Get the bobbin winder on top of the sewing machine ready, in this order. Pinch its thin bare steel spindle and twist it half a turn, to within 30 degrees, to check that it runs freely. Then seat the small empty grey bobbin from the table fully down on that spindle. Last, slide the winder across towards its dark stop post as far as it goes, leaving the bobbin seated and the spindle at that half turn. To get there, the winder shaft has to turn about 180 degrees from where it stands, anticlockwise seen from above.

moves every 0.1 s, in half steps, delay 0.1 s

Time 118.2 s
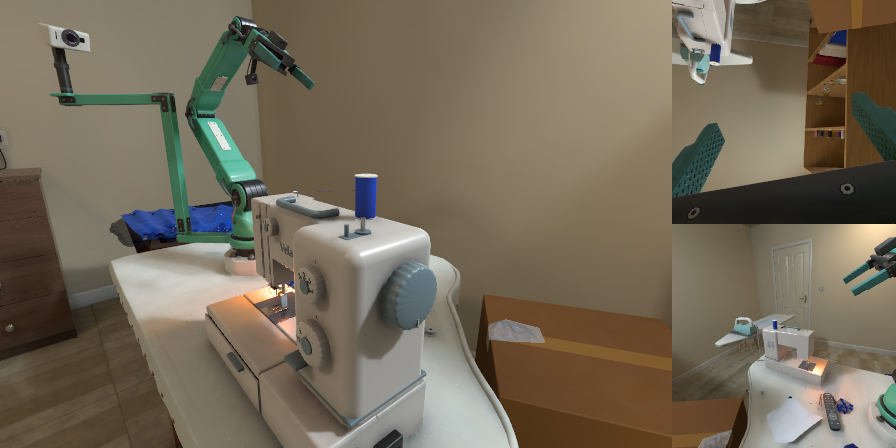C517 R479472448561555442554524580110

hold
R501504493504502503500
R502508483509506509500
R507516462518510518500
R512526440527516526496
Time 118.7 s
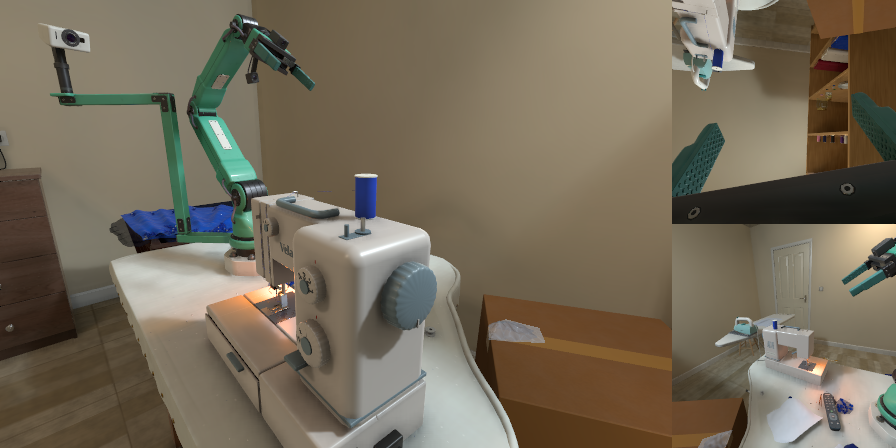C517 R479473446558559443555523580110

R517536419535518533500
R519542402538520534493
R522544391533520528500
R526544385523518518492
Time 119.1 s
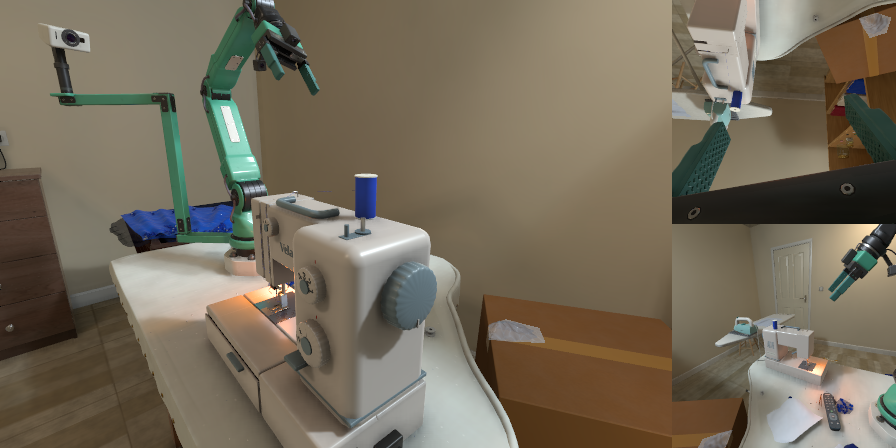C517 R482479432538579453560518578099

R529542381512516510500
R530540381504514503492
R530538381497512499500
R530538381495510498492
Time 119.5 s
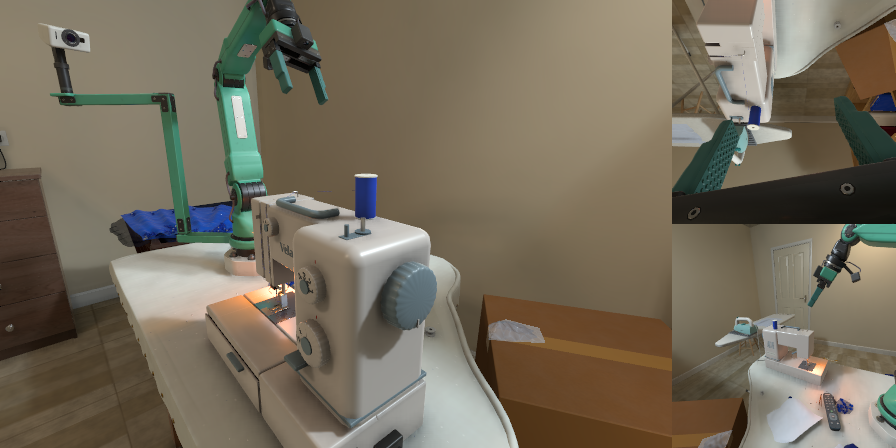C517 R488487411529585456566515573083

R532538380494510497500
R532538380494508497492
R532538380494508497500
R533540381494506497493
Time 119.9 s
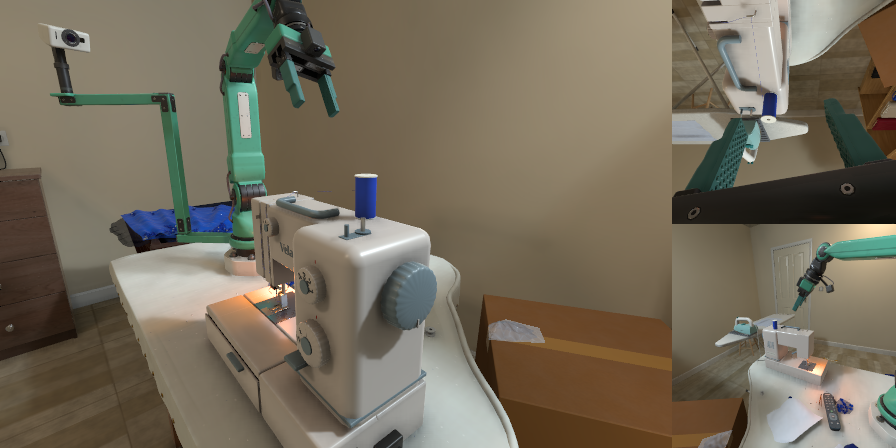C517 R494494389527584453571516569067

R533540381494506497500
R533540381494506497496
R533538381
R531540382497504499500
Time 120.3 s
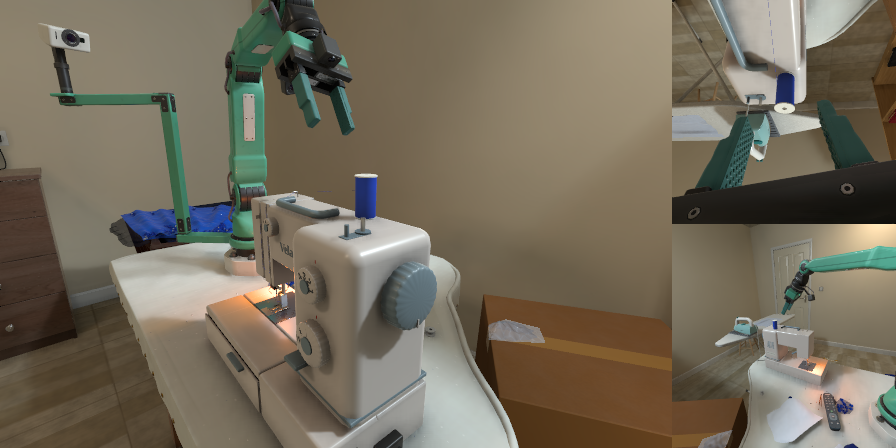C517 R500501368526582449574517566056

R530538389504504503500
R528538402512504505500
R524532416515502508500
R518528434519502510500
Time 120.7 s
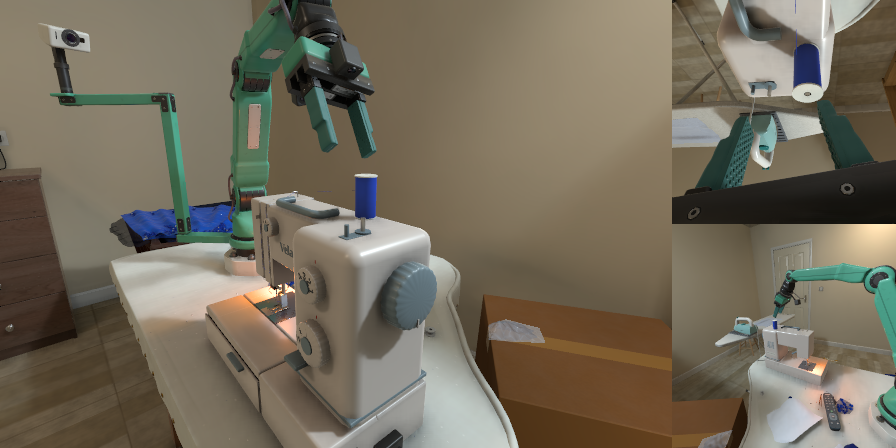C517 R505508349523585452575516565056

R512522449521502510500
R508518464518502509500
R508512476514500506500
R504508487509500504500
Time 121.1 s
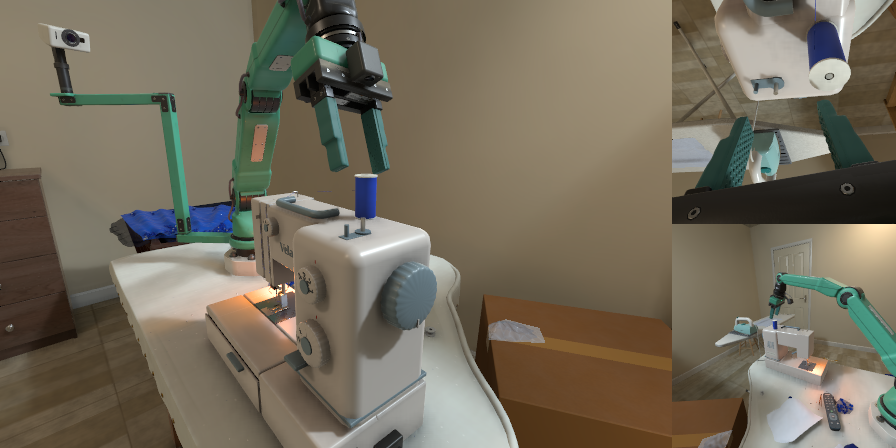C517 R507512340517591463575512565056

hold
hold
hold
R500500500500500500493
R501504497
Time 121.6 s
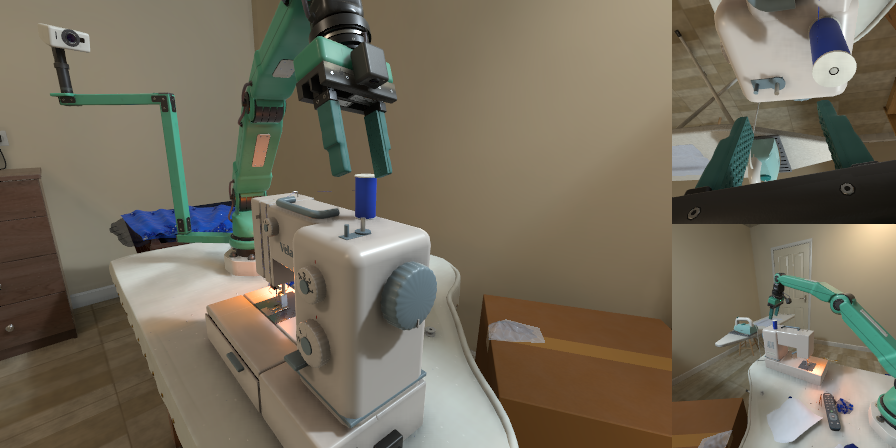C517 R508513339516593466574511566056

R499510494503500501476
R499522489505500502500
R499532485506502503485
R498540483508502503500
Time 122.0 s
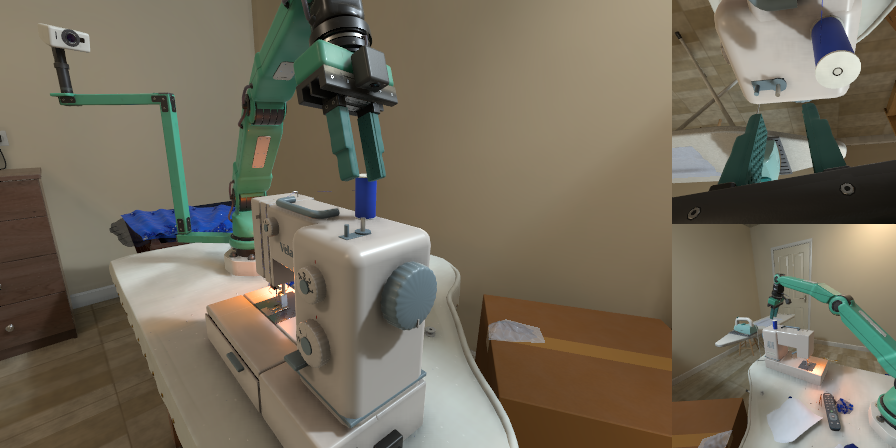C517 R508514338516593466574511566032

R498540483509502504497
R498536488509500504500
R499532494509500504500
R499526498506500503500
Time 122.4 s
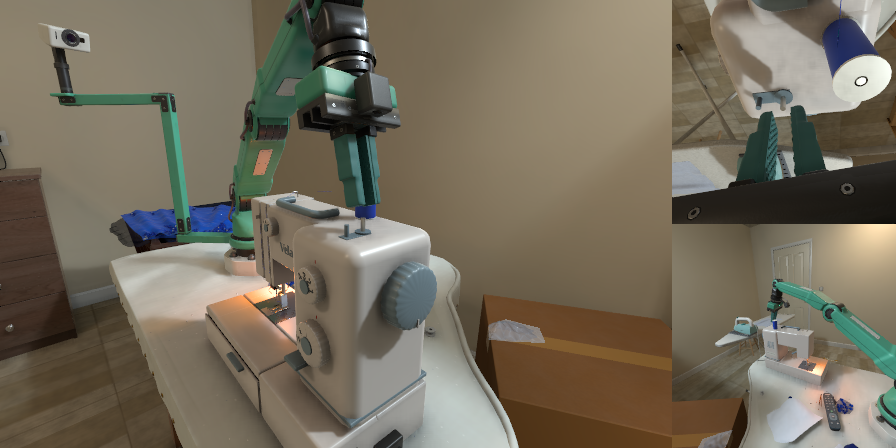C517 R507522335513595472575509566014

R500520500505500502500
R500512500
R500508500503500501500
hold
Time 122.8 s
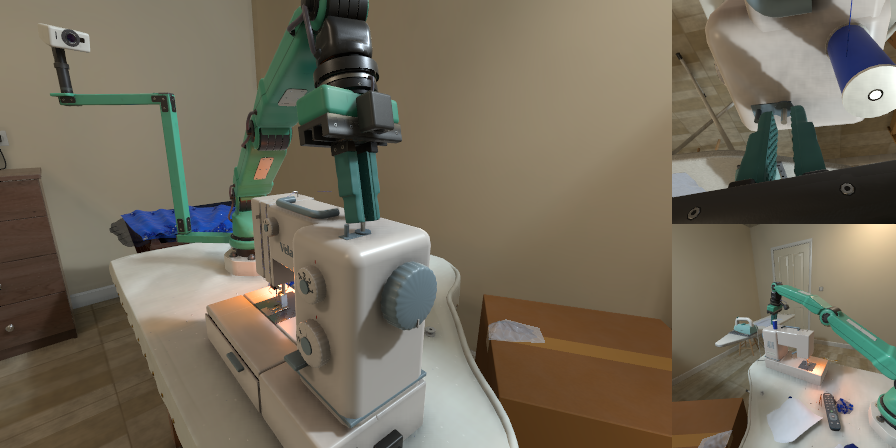C517 R507526335511596475575508566014

hold
hold
hold
R502500499500500500495
hold
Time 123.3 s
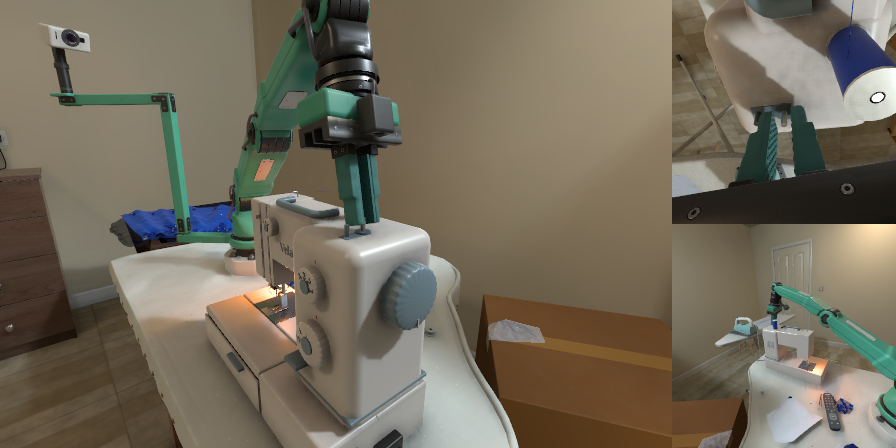C517 R507526335511596476575508566014

hold
R500500500
R500500500500500500497
hold
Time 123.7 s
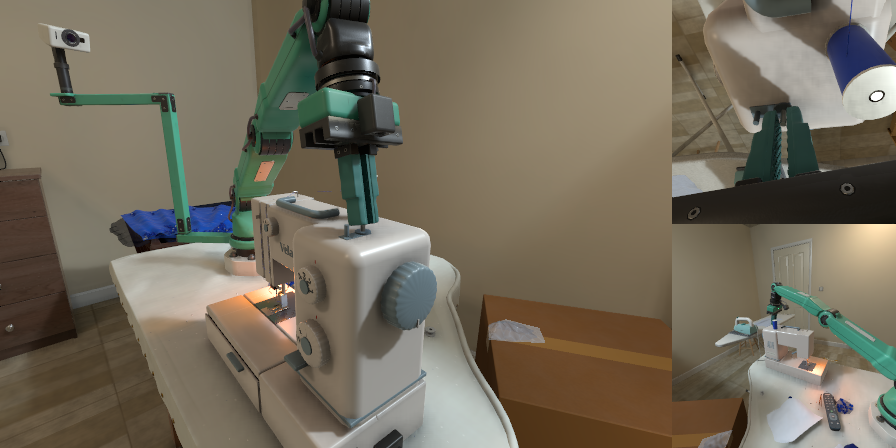C517 R507526335511596476575508566007

R500500500
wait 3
R500500500498480505500
R500500500494458510500
R500500500492436515500
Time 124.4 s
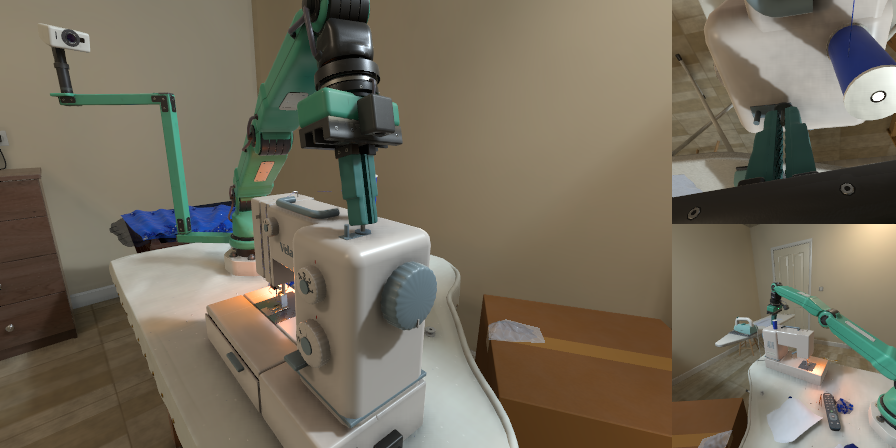C517 R507526334511596476573509568005

R500500500490422521500
R500500500490408523500
R500500500489398526500
R500500500487392527504
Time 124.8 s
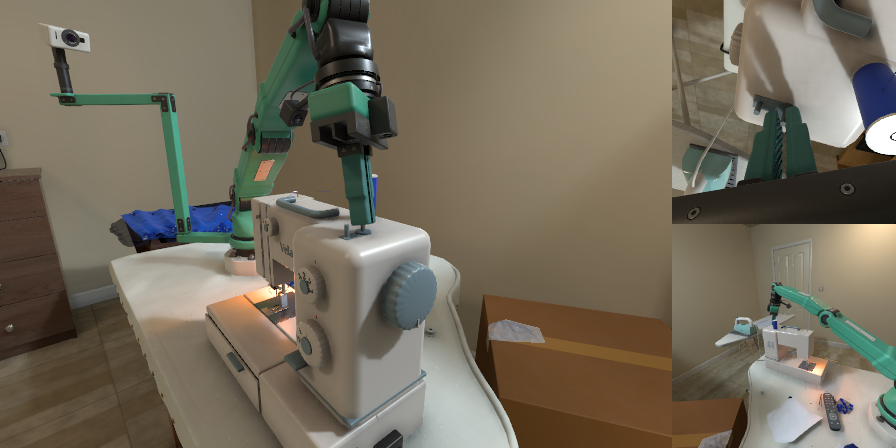C517 R507526335511596475534520592006

R500500500487390527500
R499500498487390527500
R499500498487390527500
R499500498487390527500
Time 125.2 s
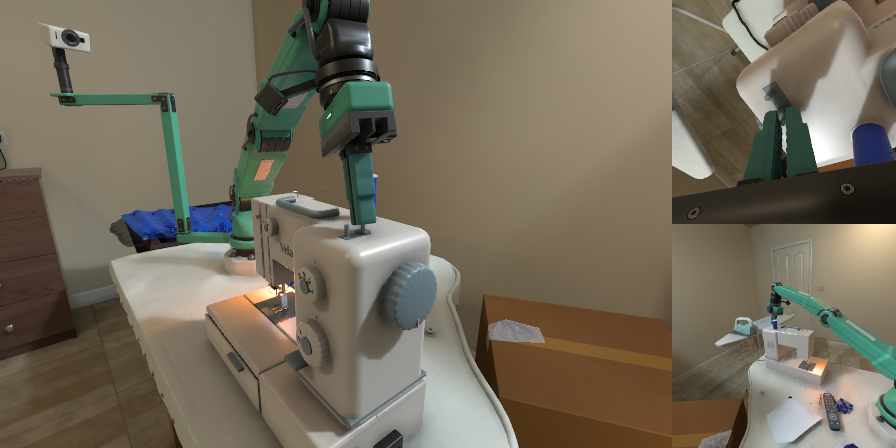C517 R507526335511596476465527590006

R499500498487390527500
R499500498489396526500
R499500498488402524500
R499500498490416521500
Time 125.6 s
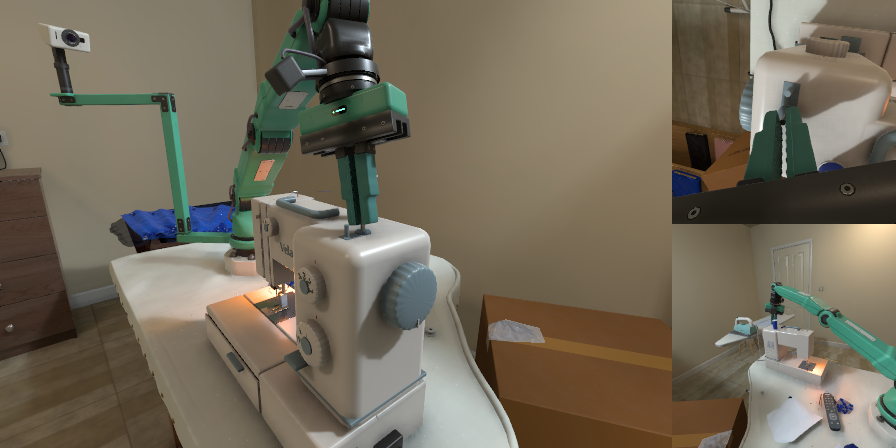C517 R507526335511596476413521545006

R499500498491428518500
R499500498493450513500
R499500498497472506500
hold
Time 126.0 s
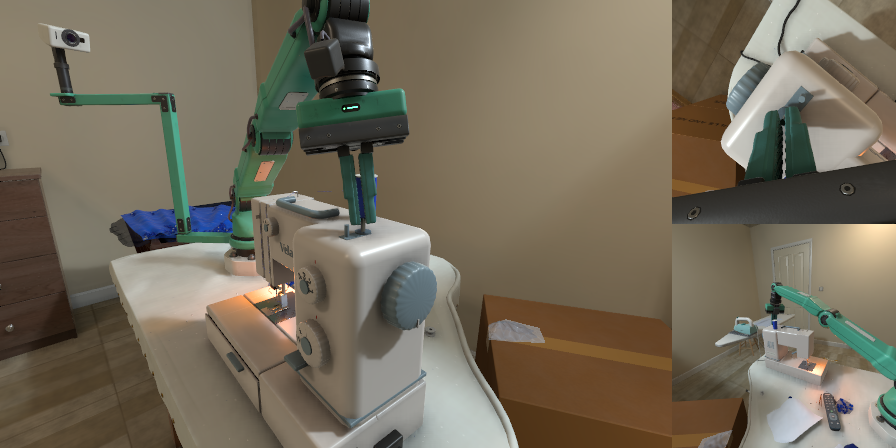C517 R507526335511596476401511500005

hold
hold
R500500500500502500510
R500500500500502500507
hold
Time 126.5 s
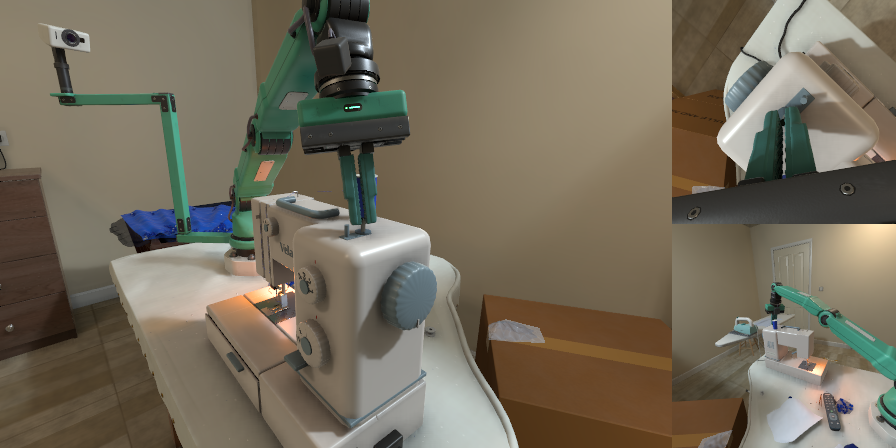C517 R507526335511596476401510495005

hold
hold
hold
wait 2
R502492499497500499500
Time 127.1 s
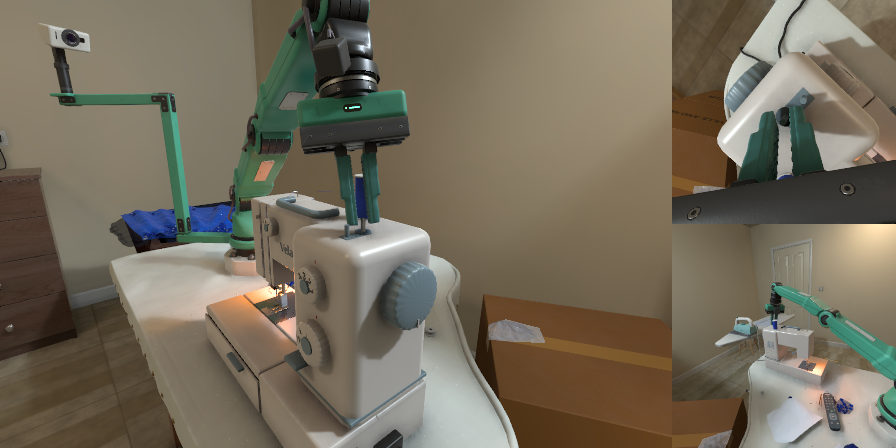C517 R507526335511596476401510495012

R502482499494500497500
R507460505488498495500
R515442517482496491500
R527432531477492490500
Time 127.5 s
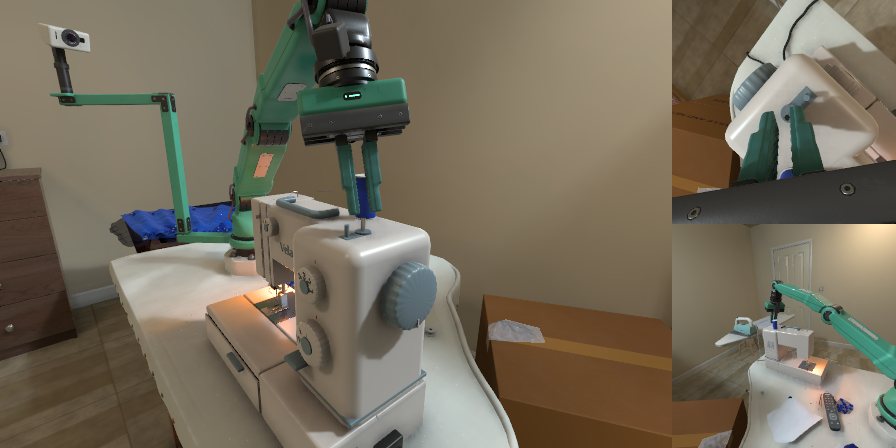C517 R508523335513595472401512495012

R536434547476490488500
R543444557476488488505
R549464565476486488500
R554482573477484487510
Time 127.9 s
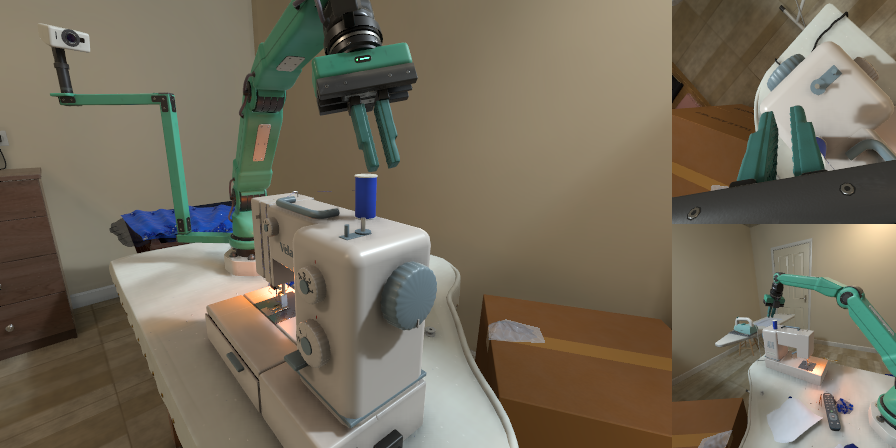C517 R514511342521589460402517487013

R558512581480482488500
R561538588484482490506
R561568588490480494500
R558586585496482497507
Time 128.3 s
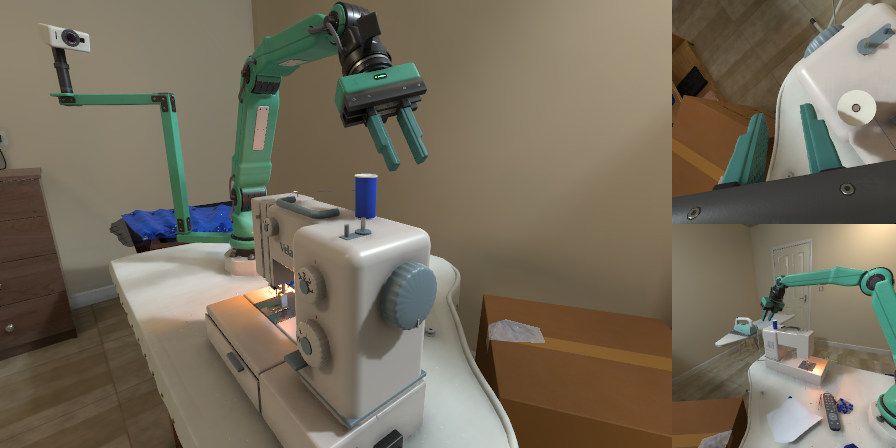C517 R525513357533581451406522473029

R551600577500482500500
R547606573501484502506
R544612567501484502500
R540614565501486502506
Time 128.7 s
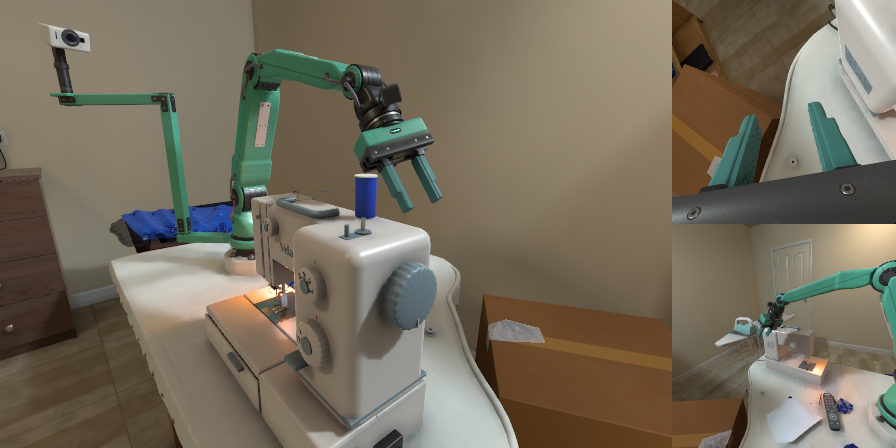C517 R534531371538580454410522463042

R539618561504486503500
R535618558505486506504
R534622557511486512500
R531624556516486519500
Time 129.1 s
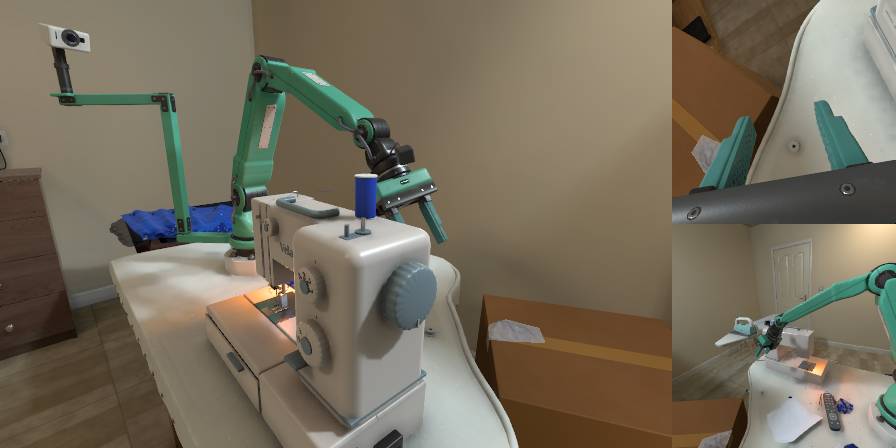C517 R540552381540582459413520455052

R529624555521488523500
R525622552522488525500
R520610548521490523500
R517596541518492522500
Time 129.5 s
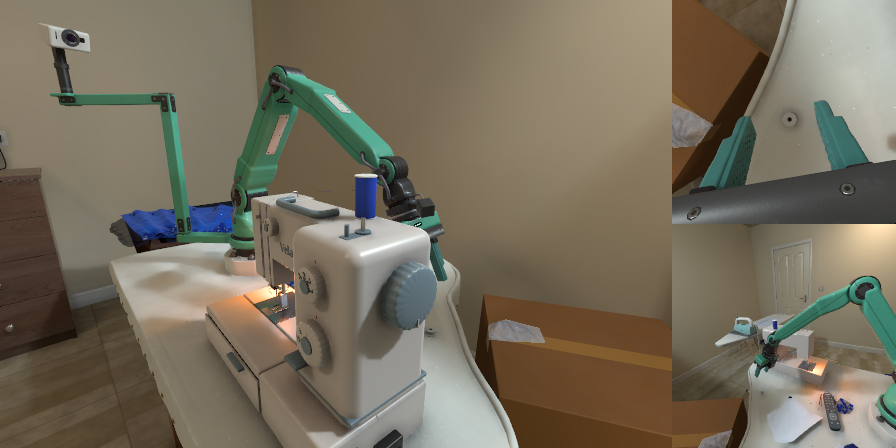C517 R545575391531591473414514451052

R513570529513494516500
R510546520508496512500
R505522509
hold
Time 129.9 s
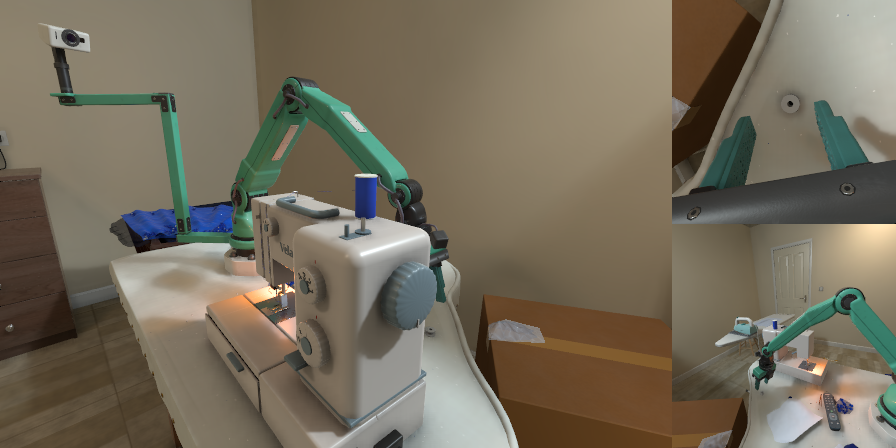C517 R547587396523596481415510449052

R501502502500500500500
hold
hold
R500510500500500500495
R501522497
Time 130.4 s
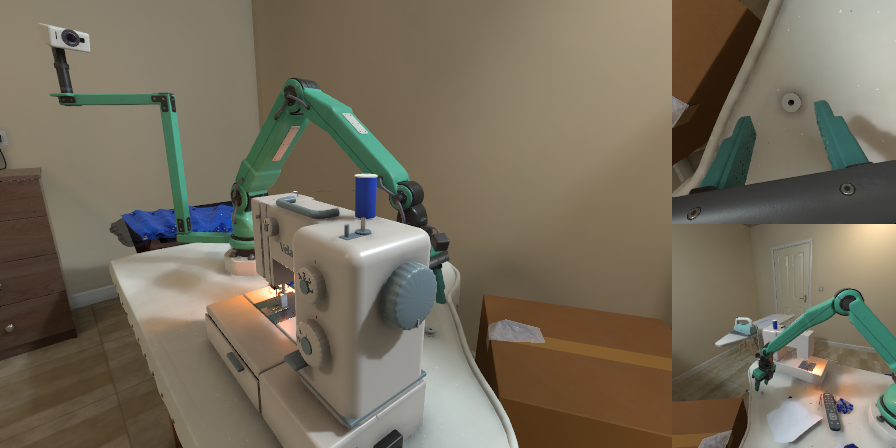C517 R548587396522596481415510449052

R500540496500500500494
R500550496
R501550497500500500494
R499544498
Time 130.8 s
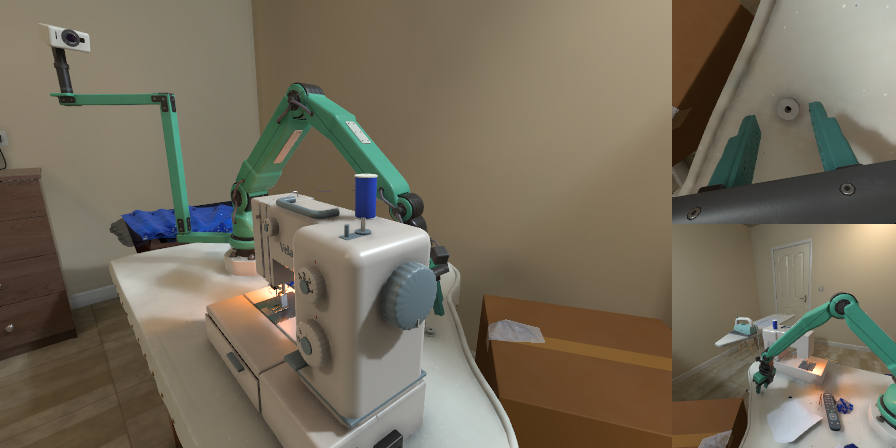C517 R548595395522596481415510449037

R499528498500500500495
R500516500
R500506500
hold
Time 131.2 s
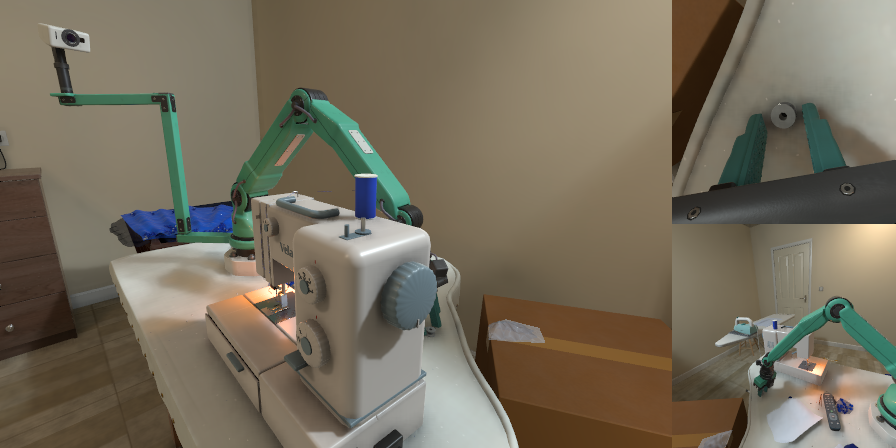C517 R548600395522596482415510449032

hold
R500500500500500500494
hold
R500500500500500500494
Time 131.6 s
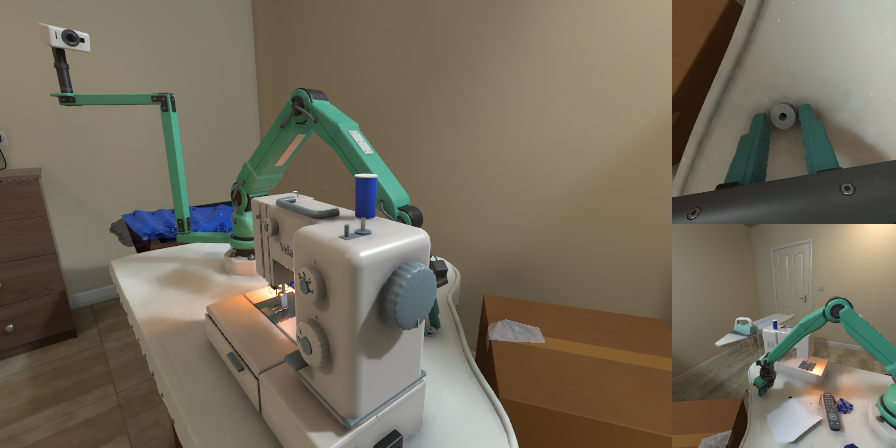C517 R548600395522596482415510449026

hold
R500500500500500500494
hold
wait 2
R500492500
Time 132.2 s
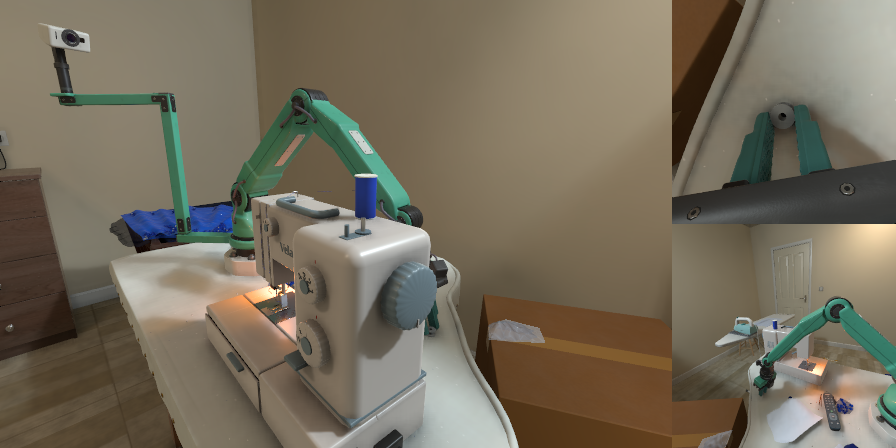C517 R548600395522596482415510449019

R499482498499500498500
R498456492495502494500
R494432485492504488500
R492406475486506482500
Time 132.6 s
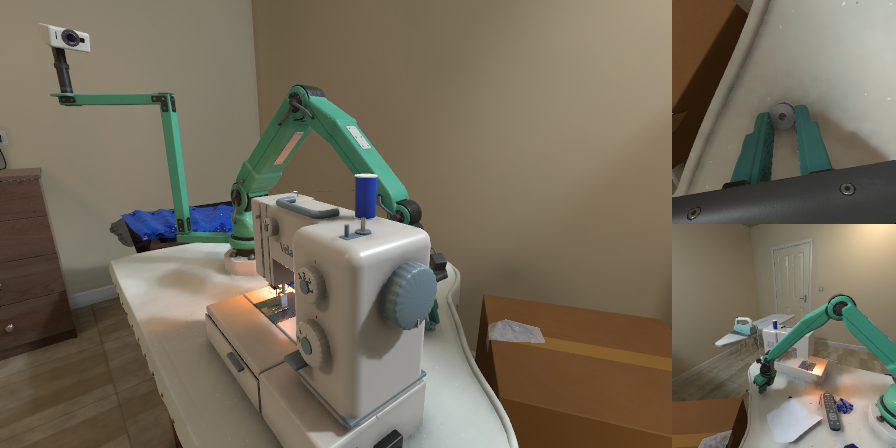C517 R548597395523595480415510449019

R486390469483506480500
R482378462479508477500
R481376460478508475500
R478378457480508479500
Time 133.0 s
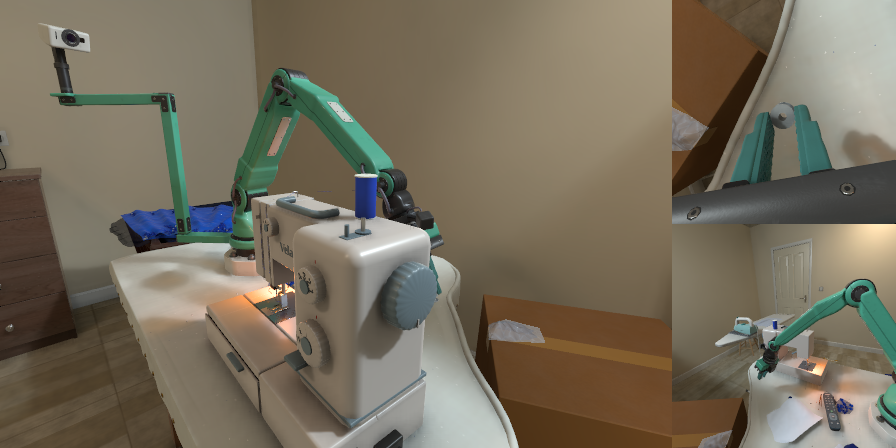C517 R545575389535588468414516451019

R477378456483508484500
R474380455490510489500
R471382452495510494500
R468384451496512497500
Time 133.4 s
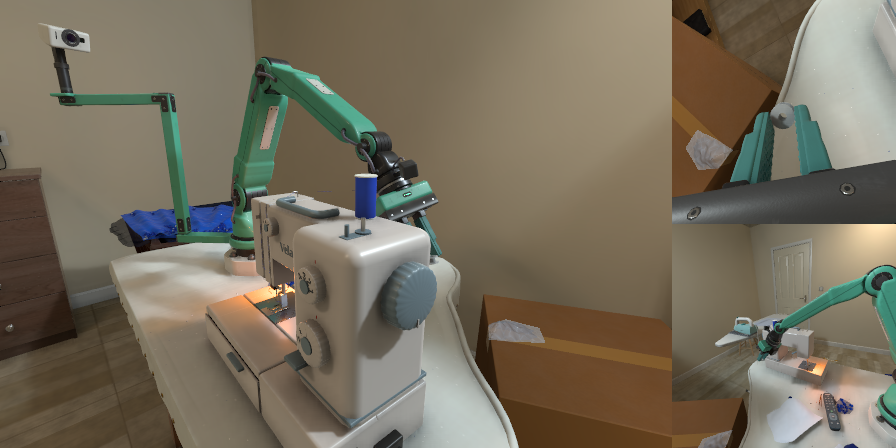C517 R541553381541581458413520454019

R464388449499512498500
R462390445500512500500
R461392442500512500500
R455396435500514500500
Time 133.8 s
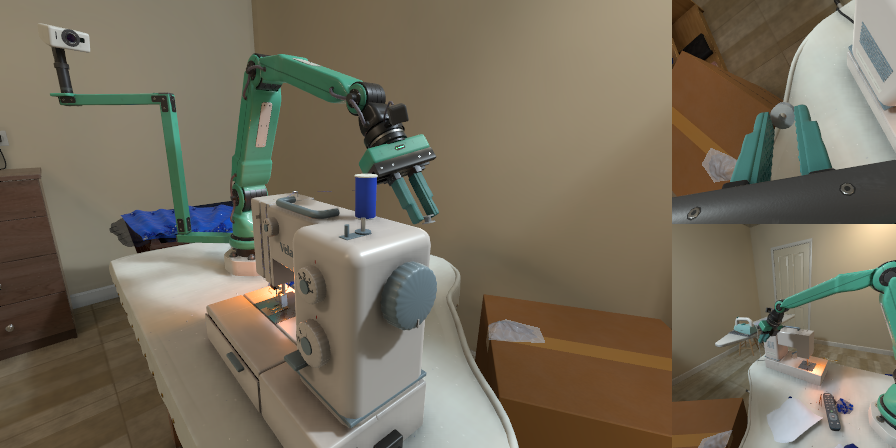C517 R536535373539580455411521460019

R452402430500514500500
R446414422501516502500
R442426419505516504500
R440448419510518506500
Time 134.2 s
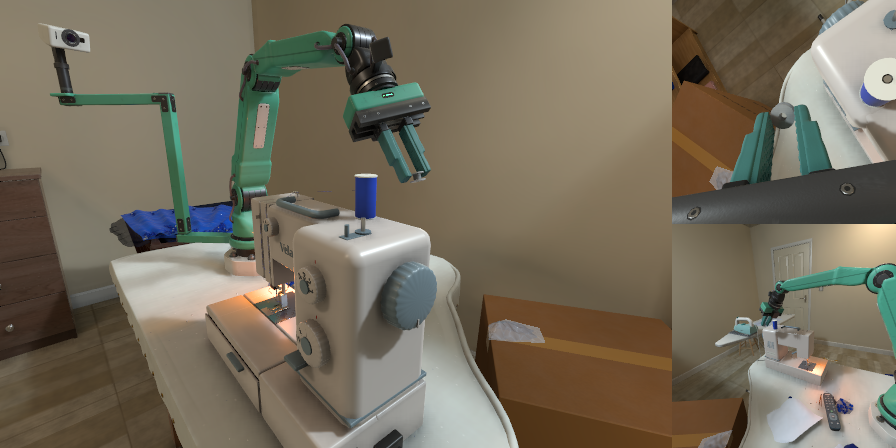C517 R526515359534581452407520469019

R440468419516518510500
R442492424519516510500
R446512431520514512500
R451526435519512510500
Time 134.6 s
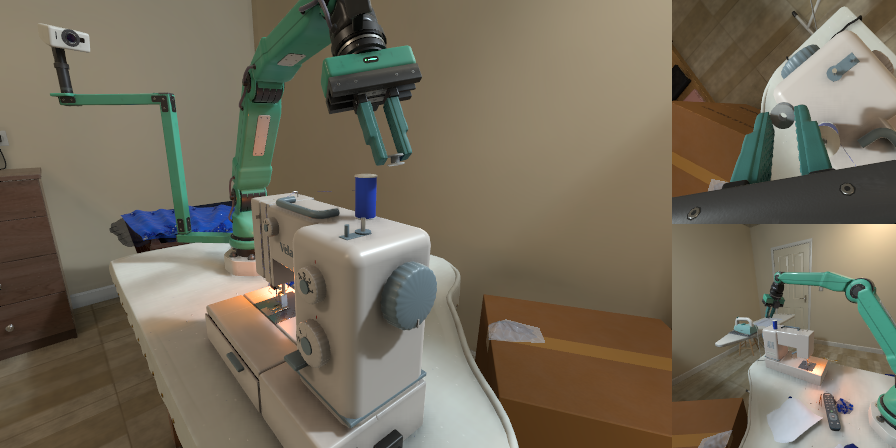C517 R517510347525586456404518480019

R455538444519510510500
R462548452518510509500
R472544467515506508500
R485532483
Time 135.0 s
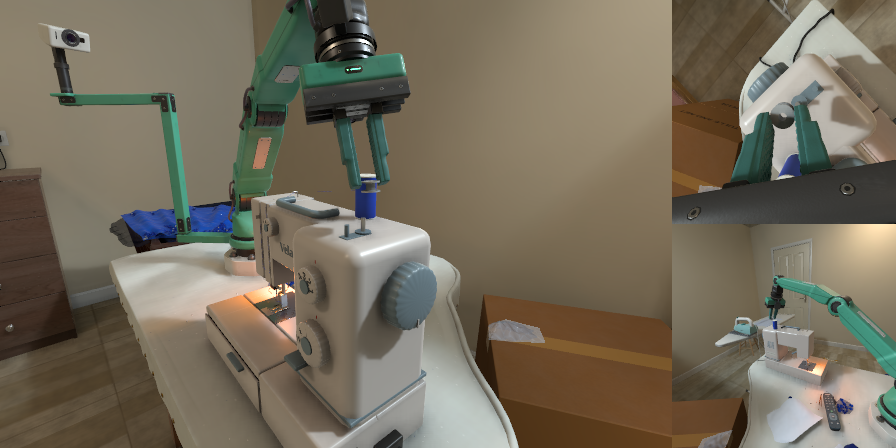C517 R508517336516593467401513489019

R494518492
hold
hold
R500500500
